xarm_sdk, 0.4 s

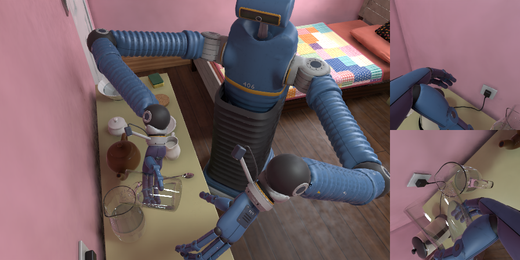R 861 -12 267, 71 70 -9, 18 -31 -93, 87, tips 15 -5 143, 23 97 142, 6 99 142, -11 101 137. L 924 150 384, 13 -73 -67, -98 -17 0, 116, tips 15 27 139, 23 -111 143, 6 -111 142, -11 -111 138. Camera 1159 284 987, -59 -33 -74, -49 87 0
right.set_servo_cartesian([860.9, -11.8, 266.6, -95.7, -20.1, -43.4])
right.set_gripper_position(639)
right.move_thumb(14.5, -4.5, 142.9)
right.move_index(23.0, 97.0, 142.0)
right.move_middle(6.0, 98.6, 142.3)
right.move_ring(-10.9, 101.0, 137.2)
left.set_servo_cartesian([924.0, 150.3, 383.5, 179.7, -48.0, -79.7])
left.set_gripper_position(850)
left.move_thumb(15.0, 27.3, 138.6)
left.move_index(23.0, -110.9, 142.6)
left.move_middle(6.1, -110.7, 142.1)
left.move_ring(-10.6, -111.2, 137.5)

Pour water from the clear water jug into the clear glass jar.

right.set_servo_cartesian([860.7, -11.9, 267.6, -95.8, -20.1, -43.4])
right.set_gripper_position(531)
right.move_thumb(16.7, 34.4, 141.0)
right.move_index(21.8, 69.0, 140.0)
right.move_middle(5.8, 82.4, 140.6)
right.move_ring(-10.8, 93.4, 137.7)
left.set_servo_cartesian([923.7, 150.1, 383.8, 179.7, -48.0, -79.7])
left.move_thumb(15.7, 26.8, 138.2)
left.move_index(23.0, -110.8, 142.6)
left.move_middle(6.1, -110.9, 142.0)
left.move_ring(-10.6, -111.4, 137.5)
